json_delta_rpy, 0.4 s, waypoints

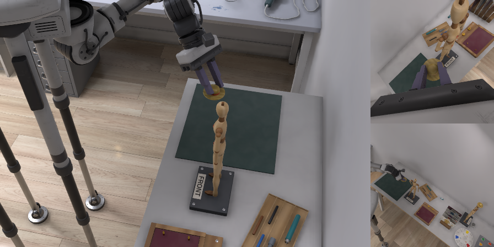R 584 -286 326, 31 -48 -82, -85 -53 0, 27. Base. Camera 342 -1086 1098, 14 66 -74, 98 -21 -1

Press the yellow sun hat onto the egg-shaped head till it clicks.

{"arm": {"position": {"x": -36.1, "y": -74.0, "z": 97.1}, "rotation": {"roll": -0.5, "pitch": 0.1, "yaw": -4.0}, "grip": 0.01}, "base": {"forward": -0.1, "left": 0.0, "turn_left": 0.0}}
